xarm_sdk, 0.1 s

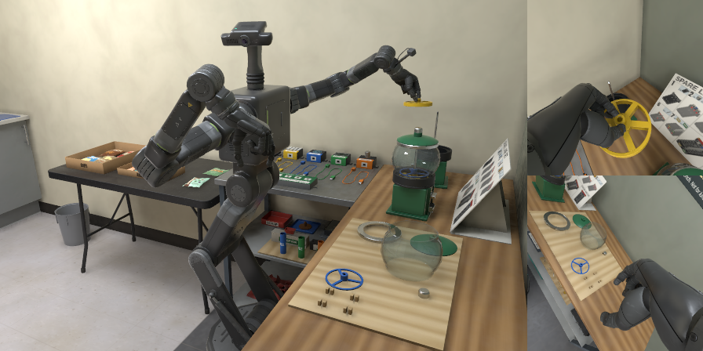R 261 -507 404, 0 0 -100, 88 48 0, 36, tips 15 12 125, 15 81 126, 6 44 74, -10 41 66, -21 39 60. L 485 469 420, 43 -12 -89, -28 -96 0, 5, tips 17 -33 124, 15 -62 125, 7 -45 62, -10 -43 56, -22 -42 51. Base. Camera 742 -1371 718, -44 83 -33, 89 46 -2
right.set_servo_cartesian([260.6, -507.2, 404.2, 179.9, -0.1, 118.7])
right.set_gripper_position(317)
right.move_thumb(15.0, 11.8, 124.7)
right.move_index(15.4, 81.4, 125.8)
right.move_middle(6.3, 43.7, 74.0)
right.move_ring(-9.6, 40.5, 65.9)
right.move_little(-20.9, 38.7, 59.8)
left.set_servo_cartesian([484.6, 468.9, 419.6, -179.7, -26.5, -16.1])
left.set_gripper_position(48)
left.move_thumb(17.0, -33.3, 123.6)
left.move_index(15.3, -62.4, 124.9)
left.move_middle(6.6, -45.0, 62.3)
left.move_ring(-10.0, -43.2, 55.7)
left.move_little(-21.9, -41.7, 51.0)
base.move(0.0, 0.0, 0.0)

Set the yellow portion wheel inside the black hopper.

right.set_servo_cartesian([260.6, -507.2, 404.2, 180.0, -0.1, 118.7])
right.set_gripper_position(316)
right.move_thumb(15.7, 11.1, 124.7)
right.move_middle(6.3, 43.7, 73.9)
right.move_ring(-9.7, 40.9, 65.8)
right.move_little(-20.6, 38.6, 59.9)
left.set_servo_cartesian([506.0, 526.3, 419.9, -179.4, -27.0, -9.7])
left.set_gripper_position(0)
left.move_thumb(17.6, -57.5, 113.7)
left.move_index(20.3, -36.5, 113.9)
left.move_middle(6.5, -45.1, 62.3)
left.move_ring(-10.4, -42.8, 55.6)
left.move_little(-21.2, -40.9, 51.8)
base.move(0.0, 0.1, 0.0)
